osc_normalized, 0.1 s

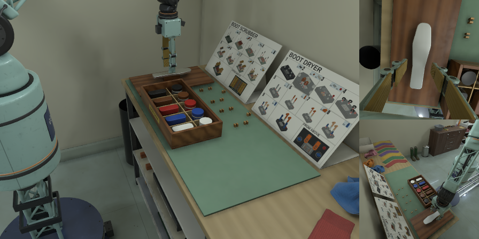R 725 285 905, 0 0 -100, -1 -100 0, 70. Base. Camera 229 -1028 1525, 32 76 -56, 92 -39 0

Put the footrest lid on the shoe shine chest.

[0.003, 0.002, -0.045, 0.000, 0.000, 0.000, 0.20, 0.000, 0.000, 0.000]
